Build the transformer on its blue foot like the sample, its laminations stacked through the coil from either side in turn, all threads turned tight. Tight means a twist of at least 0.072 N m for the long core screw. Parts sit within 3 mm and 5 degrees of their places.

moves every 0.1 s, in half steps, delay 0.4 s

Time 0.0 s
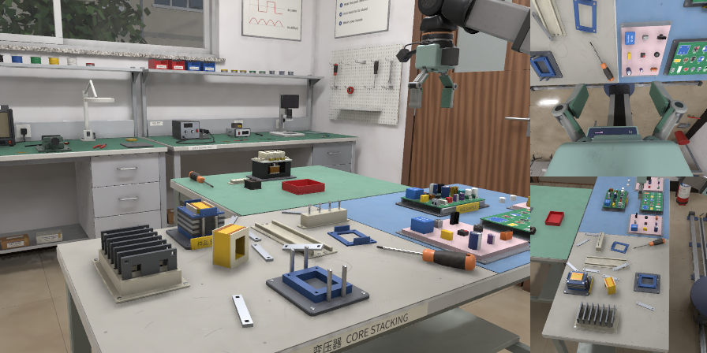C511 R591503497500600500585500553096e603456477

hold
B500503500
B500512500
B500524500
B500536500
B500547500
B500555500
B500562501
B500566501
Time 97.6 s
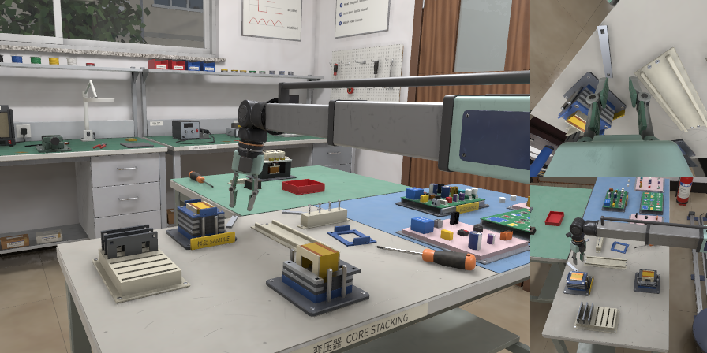C511 R483567525489599502599511487034e502510503

hold
hold
hold
hold
R500522500
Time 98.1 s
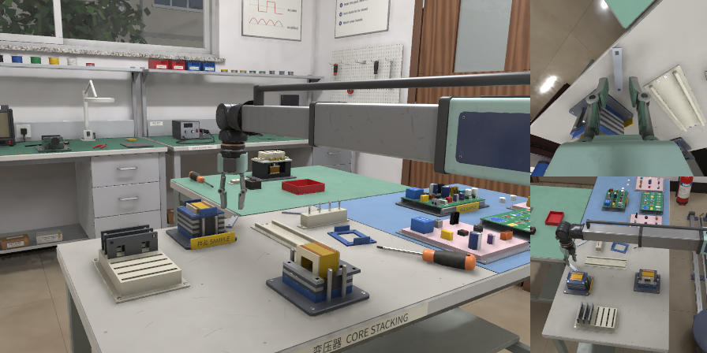C511 R478569533500600500599500488034e491511511

R500542500
R500558500
R499556501
R499540499
hold
hold
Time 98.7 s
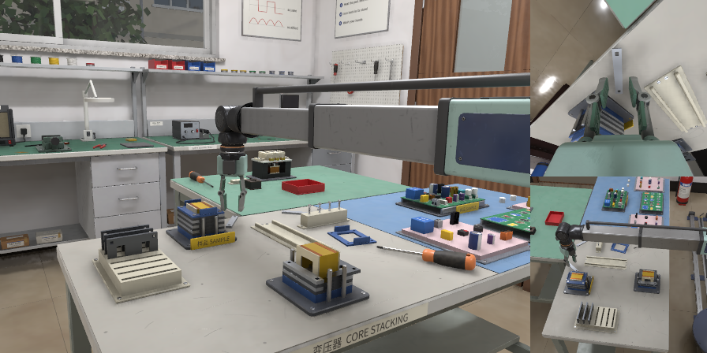C511 R478571532500600500599500488034e490514511

R500502500500500500475
hold
hold
hold
hold
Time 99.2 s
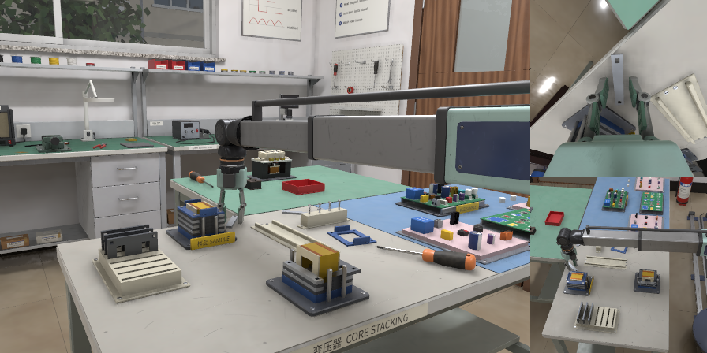C511 R478579532500600500599500488034e490520511

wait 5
R501500501
hold
hold
R501486499
R501470496500498500500
R512458483500496500500
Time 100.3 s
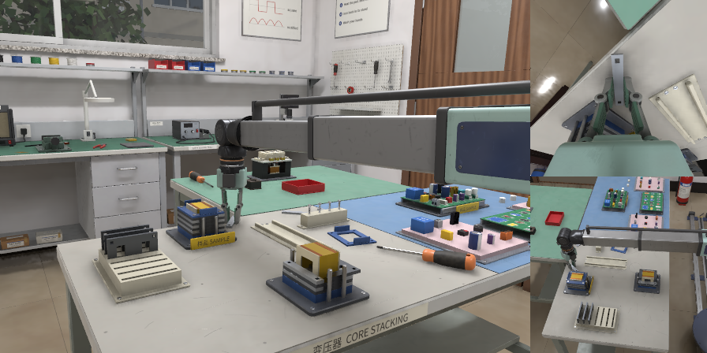C511 R478579533500600500599500488014e490520511

R523454464500492500500
R544456436500486500500
R560458409500480500500
R574464390500476500500
R581470377500472500500
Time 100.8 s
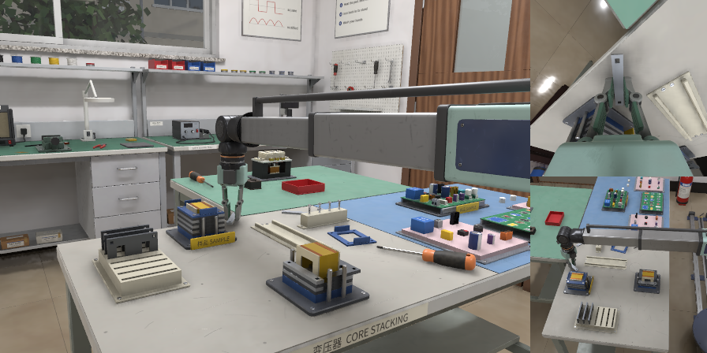C511 R478575532500600500599500489014e491517511

R586474370500472500500
R586476367500472500500
R587478366500472500500
R586480367499472499500
R589482367499474499500
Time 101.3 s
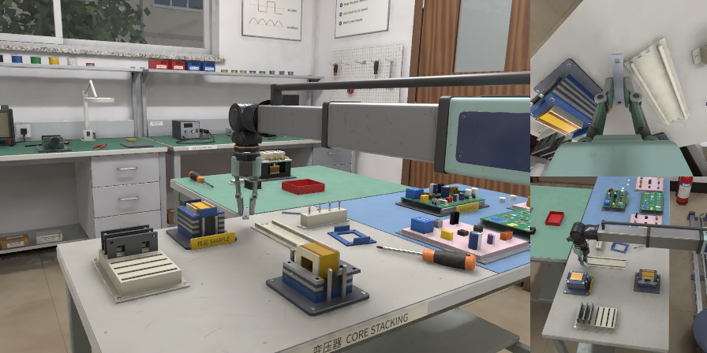C511 R489567515500600500600500502014e502510493

R586482367499474499500
R587484366499474501500
R586486367499472501500
R586488364500472500500
R584490366499472499500
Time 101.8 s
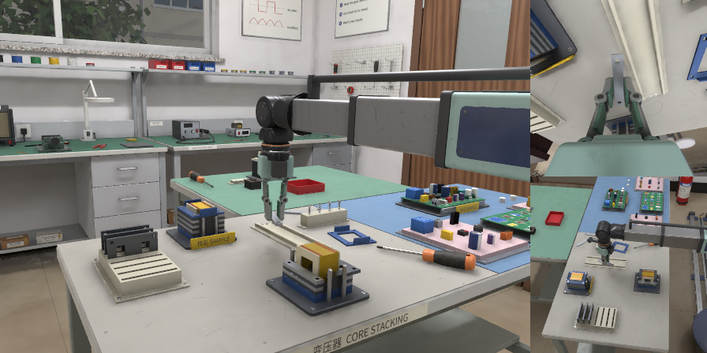C511 R506563488500600500598500521014e519507466

R579496368499472499500
R570502380499474499500
R554510398500478500500
R537516420500484500500
R515526447
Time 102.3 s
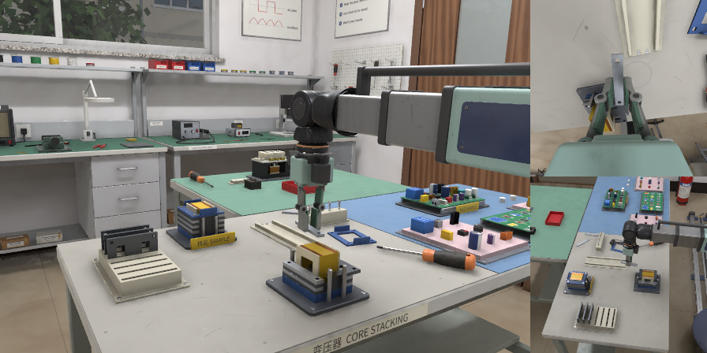C511 R523560460500600500592500539014e536504439

R501530469
R495524486
hold
hold
hold
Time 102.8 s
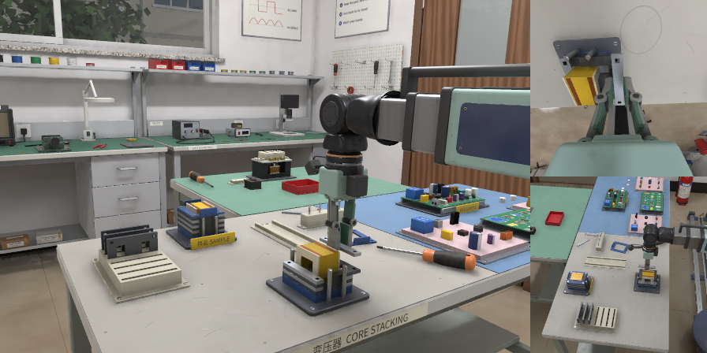C511 R533562440500600500585500552014e546506419

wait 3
R501506499
R501512499
hold
hold
R500502500
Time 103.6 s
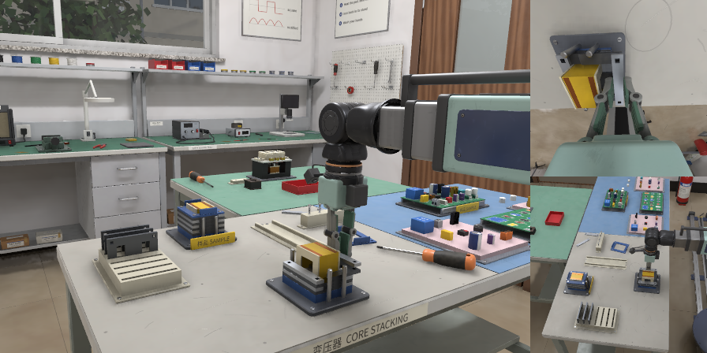C511 R533565439500600500585500552014e546508417

hold
hold
R500500500500500500510
R500500500500500500505
hold
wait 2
